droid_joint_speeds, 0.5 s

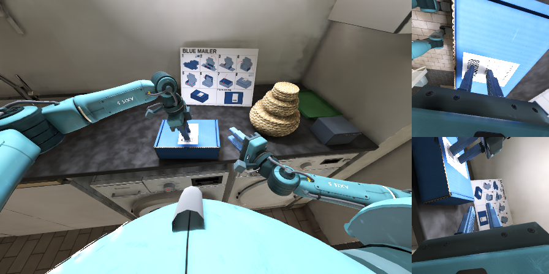R joints 26 61 -66 135 -40 -45 4, 438 -133 126, 91 40 -10, 12 -3 99, 28. L joints 81 24 -83 87 -93 82 -33, 493 33 90, 0 -21 -98, 100 -9 2, 28. Torso joints 482. Base. Head -5 47. Camera 108 -7 479, 68 -6 -73, -9 -100 0

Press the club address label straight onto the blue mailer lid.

[-0.13, 0.40, 0.26, -0.15, -0.30, 0.38, 0.61, 0.72, -0.01, 0.07, -0.03, 0.16, -0.15, -0.11, 0.11, 0.75, 0.000, 0.000, 0.000, 0.000, 0.00, 0.00]
